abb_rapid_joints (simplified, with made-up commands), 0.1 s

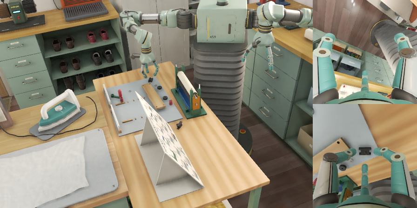R joints 89 96 -96 139 -127 103 39, 256 -413 959, 0 0 -100, -89 46 0, 49, tips 0 -32 147, 28 16 147, -28 16 146. L joints 109 46 -81 117 -115 130 -63, 400 210 1154, 0 0 -100, 0 -100 0, 142, tips 0 82 147, 71 -41 147, -71 -41 147. Torso joints 400. Base. Camera 1751 65 1875, -77 -23 -59, -23 97 -9
T_ROB_R: MoveAbsJ [89.0,95.9,-96.1,139.5,-127.3,102.8,39.2], v10, fine, tool0;
T_ROB_R: g_MoveTo 48.6;
T_ROB_R: Set_thumb [0.0,-32.1,146.7];
T_ROB_R: Set_index [28.4,16.1,146.5];
T_ROB_R: Set_middle [-28.0,16.0,146.5];
T_ROB_L: MoveAbsJ [108.7,46.5,-81.3,117.1,-114.7,129.8,-62.5], v10, fine, tool0;
T_ROB_L: g_MoveTo 142.1;
T_ROB_L: Set_thumb [0.0,82.0,146.6];
T_ROB_L: Set_index [71.1,-41.0,146.5];
T_ROB_L: Set_middle [-71.1,-41.0,146.5];
Set_torso [400.3];
Set_base [0.0,0.0,0.0];

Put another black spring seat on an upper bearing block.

T_ROB_R: MoveAbsJ [86.0,95.3,-99.4,138.8,-129.4,96.8,42.4], v150, fine, tool0;
T_ROB_R: g_MoveTo 48.2;
T_ROB_R: Set_thumb [0.0,-32.6,146.0];
T_ROB_R: Set_index [28.9,16.5,146.7];
T_ROB_R: Set_middle [-27.6,15.9,146.4];
Set_base [0.1,-0.2,0.0];
